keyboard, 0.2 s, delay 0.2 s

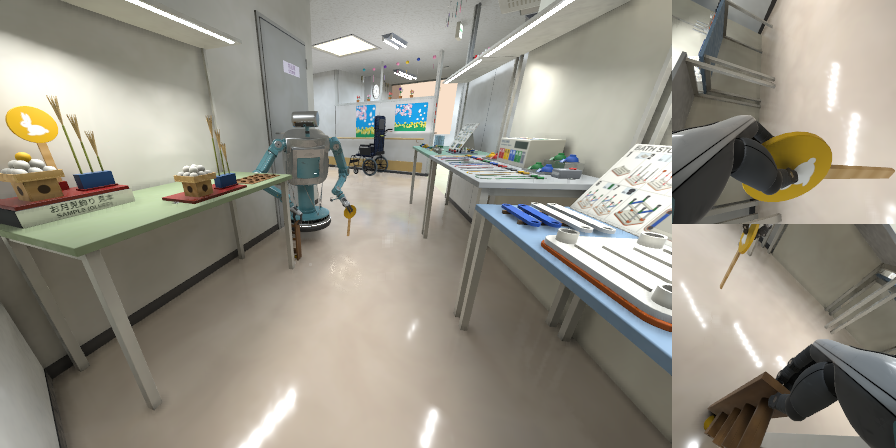R -319 701 1825, -9 100 0, 95 9 -30, 6, tips 15 33 124, 22 53 125, 5 55 125. L 113 689 2056, 41 88 24, -46 -2 89, 3, tips 13 -35 124, 19 -53 126, 3 -54 125. Base. Camera 1036, -1 37 93, 100 1 0

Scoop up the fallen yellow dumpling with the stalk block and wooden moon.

R> a10 w3 x6 L> x3
